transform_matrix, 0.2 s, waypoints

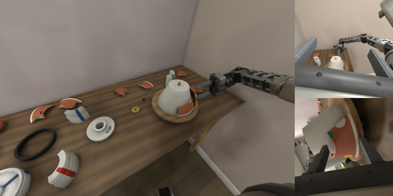R 470 -345 86, -2 92 -39, 1 -39 -92, 66. L 320 135 519, 18 -98 -7, -96 -16 -23, 110. Base. Head -10 44. Camera 121 -14 434, 71 -13 -69, -17 -98 0
right matrix: 1.000 0.013 -0.018 0.470 0.021 -0.390 0.921 -0.345 0.005 -0.921 -0.390 0.086; gripper: 0.066
left matrix: -0.220 -0.959 0.181 0.320 -0.108 -0.160 -0.981 0.135 0.970 -0.235 -0.069 0.519; gripper: 0.110
base: 0.000 0.000 0.000
head: -0.175 0.768

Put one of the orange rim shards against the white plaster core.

right matrix: 1.000 0.003 -0.008 0.468 0.008 -0.322 0.947 -0.347 0.000 -0.947 -0.322 0.093
left matrix: -0.220 -0.959 0.181 0.319 -0.109 -0.160 -0.981 0.135 0.970 -0.235 -0.069 0.519
head: -0.175 0.767
